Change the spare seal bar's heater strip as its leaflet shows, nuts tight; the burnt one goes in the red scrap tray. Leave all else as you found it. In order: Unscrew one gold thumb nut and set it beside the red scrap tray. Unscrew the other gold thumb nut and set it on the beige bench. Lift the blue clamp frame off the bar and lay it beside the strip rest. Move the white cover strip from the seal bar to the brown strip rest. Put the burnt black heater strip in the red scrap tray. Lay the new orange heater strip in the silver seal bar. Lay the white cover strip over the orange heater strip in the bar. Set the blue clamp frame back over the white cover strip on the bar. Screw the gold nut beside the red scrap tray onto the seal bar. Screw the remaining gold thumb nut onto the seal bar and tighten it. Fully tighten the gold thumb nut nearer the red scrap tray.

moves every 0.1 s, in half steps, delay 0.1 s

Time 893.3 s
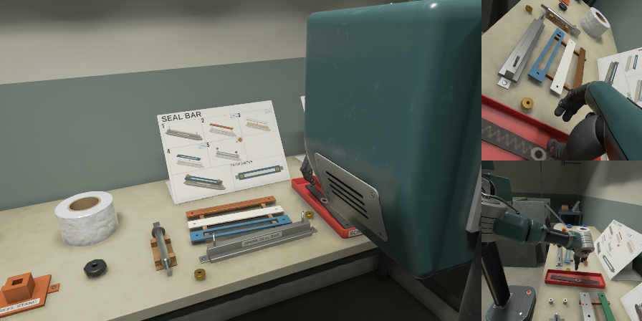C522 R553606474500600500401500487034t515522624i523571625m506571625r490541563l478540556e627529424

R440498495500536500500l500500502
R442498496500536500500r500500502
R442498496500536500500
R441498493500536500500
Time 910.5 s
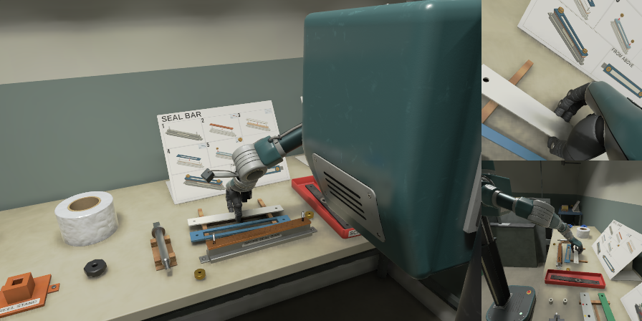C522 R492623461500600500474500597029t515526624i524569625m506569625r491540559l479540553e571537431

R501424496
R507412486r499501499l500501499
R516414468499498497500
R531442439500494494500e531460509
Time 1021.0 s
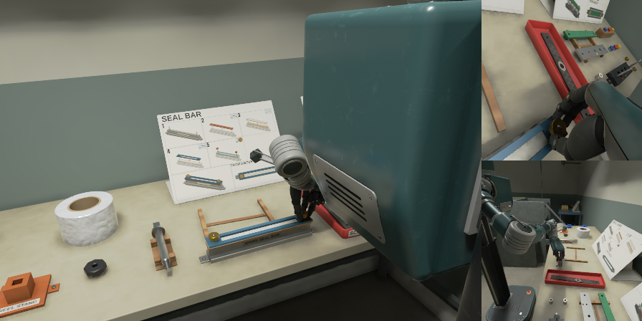C522 R536614441500600500566500575017t514530624i524563625m505561625r490543556l478542551e600554424

R501498498500530500500
R499498497500524500500
R499498497500512500500
hold
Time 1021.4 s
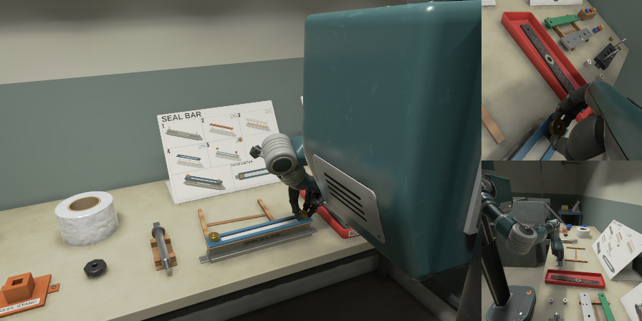C522 R536614441500600500580500560017t513530624i524562625m505561625r490543556l478542551e597557423

hold
R501498498500508500500
R499498497500520500500
R499498497498530499500
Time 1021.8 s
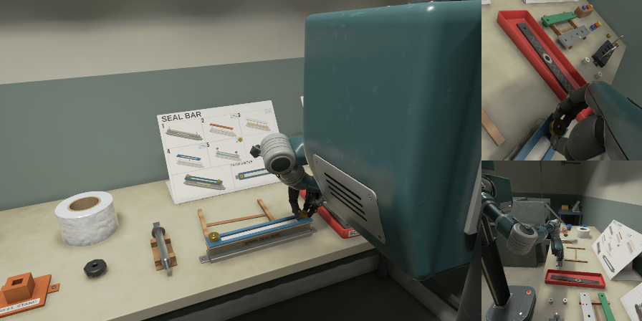C522 R536614441500600500582500557017t513530624i524562625m505561625r490543556l478542551e596557424

R499498497498534499500
R499498496500534500500t507529489
R499498496500532500500
R501498498498532499500
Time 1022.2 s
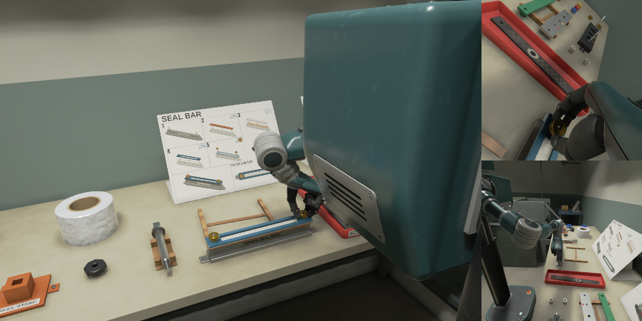C522 R536614441500600500593500536016t512530624i524562625m505561625r490543556l478542551e592552426

R501498498498532499500
R499498496500526500500
hold
hold
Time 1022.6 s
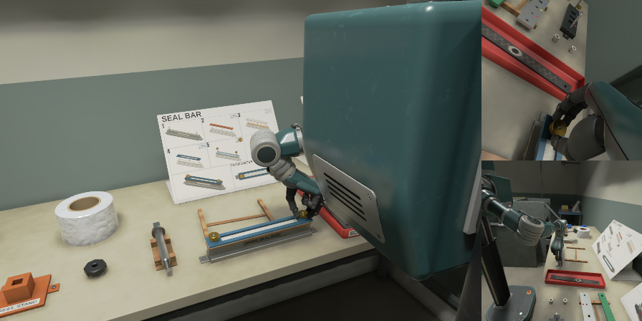C522 R536614441500600500599500515016t512530624i524562625m505561625r490543556l478542551e589550428

Rt509529488i497486495
hold
Rt505515495i499493497m500493497e495486507
Rt499500500i501500500m500499500
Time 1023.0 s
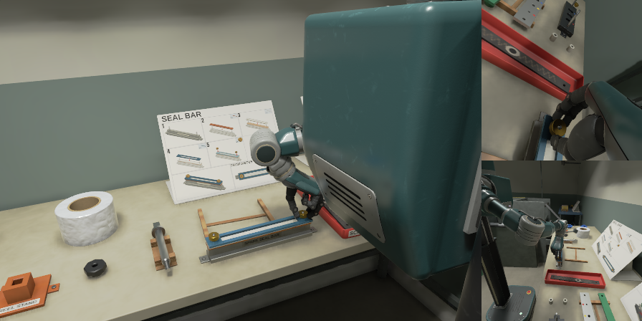C522 R536614441499600500599501514017t513530624i523562625m505561625r490543556l478542551e589550428

Rt498499500i500501500m500501500
Rt499499500i500501500m500502500
Rt499499500i499502500m500503500
Rt499498500i500502500m500503500
Rt501492500i500509500m500509500r500498504l500499503
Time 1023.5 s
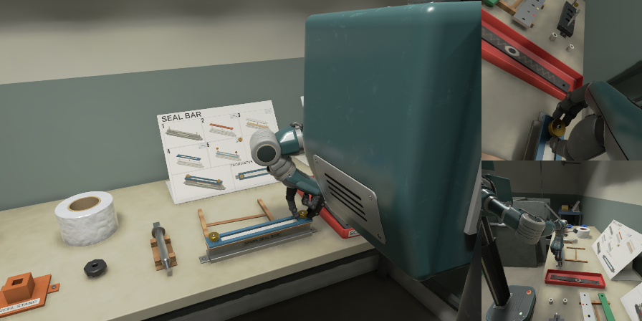C522 R536614441499600500599501514022t512527624i524564625m505563625r490543556l478542551e589548428

Rt502488500i500514500m500513500
Ri500511500m501512500r500498507l501498506
Rt502494500r500500504l501499503
Rt501498500r500500504
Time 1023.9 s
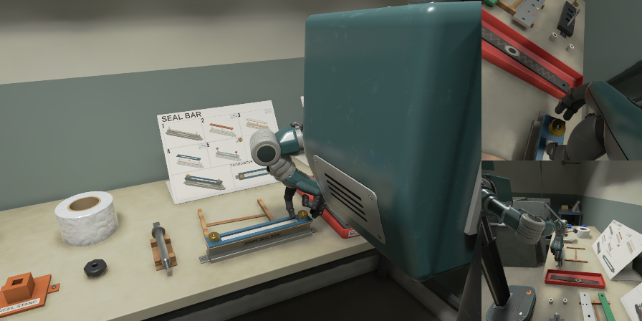C522 R536614441499600500599501514045t514517624i524577625m505576625r490541560l478540554e588548428

Rl500500502
R499492497501494498500r500500502
R499478497501484498500r500500502
R499466497500474500500t500495500i500506500m500505500l500500502e508462514
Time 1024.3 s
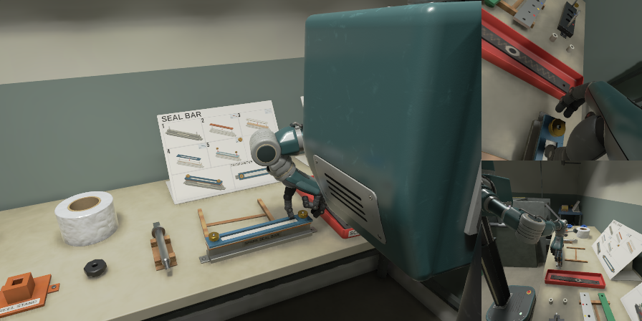C522 R536613441500600500599500516048t515515624i524578625m506579625r490541564l478540557e588548429

R501460498500468500500t500492500i500509500m500508500r500499501e508444520
R501458496500466500500r500499501e508438520
R501458492500464500500e509440516
R503460486500464500500e510436514
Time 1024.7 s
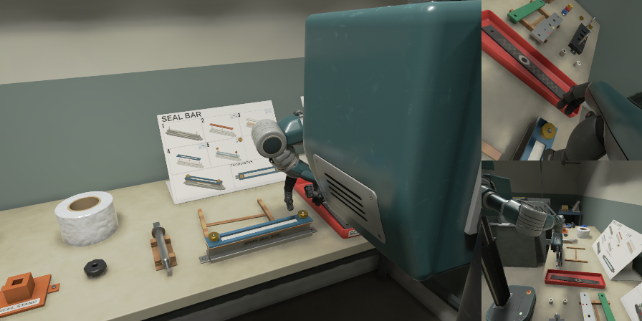C522 R536605441500600500593500537062t514509624i524586625m506585625r490540566l478540559e590538432

R506464483500466500500e507438511
R508464479501466498500e514450507
R508464479500466500500e516458504
R506466477500466500500e525468503
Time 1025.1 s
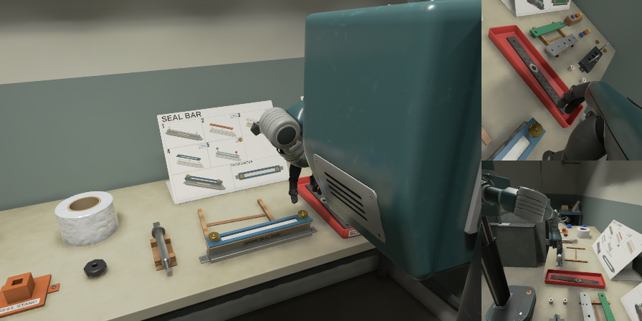C522 R538597438500600500580500560065t515507624i524587625m506586625r490540566l478540559e593525434

R508466477500466500500e522470499
R508468479500466500500e524474498
R505470481500468500500e522476497
R504478484500478500500
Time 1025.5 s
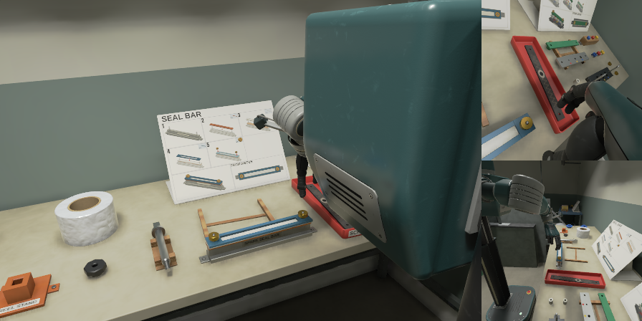C522 R539590433500600500561500579065t515507624i524587625m506586625r490540566l478540559e598518435

R501488492500490500500
hold
hold
hold
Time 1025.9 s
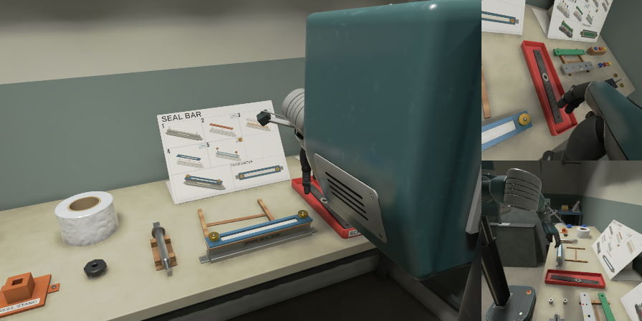C522 R540587432500600500553500585065t515507624i524587625m506586625r490540566l478540559e600515434

hold
hold
hold
hold
